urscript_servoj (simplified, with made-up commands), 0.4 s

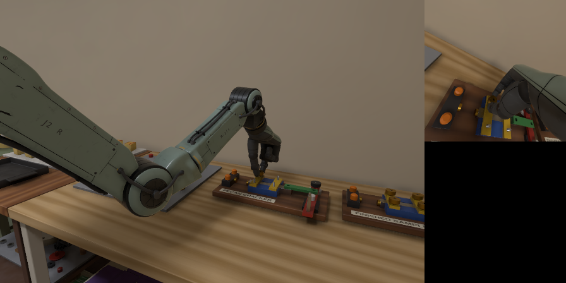R joints 21 38 84 3 -85 -5, 752 -227 73, 0 0 -100, 96 -27 0, 7, tips 19 38 148, 21 74 150, 8 54 75, -13 52 67. Torso joints 577. Base. Camera -17 -432 362, 87 43 -24, 44 -90 0
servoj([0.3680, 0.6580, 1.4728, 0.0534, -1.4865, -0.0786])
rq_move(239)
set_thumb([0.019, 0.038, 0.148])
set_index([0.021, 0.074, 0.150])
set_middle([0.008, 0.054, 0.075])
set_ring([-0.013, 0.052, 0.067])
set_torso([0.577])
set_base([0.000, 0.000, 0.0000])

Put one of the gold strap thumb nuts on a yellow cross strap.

servoj([0.3679, 0.6585, 1.4704, 0.0530, -1.4850, -0.0785])
rq_move(229)
set_thumb([0.019, 0.034, 0.149])
set_index([0.020, 0.078, 0.150])
set_base([0.000, 0.000, -0.0001])
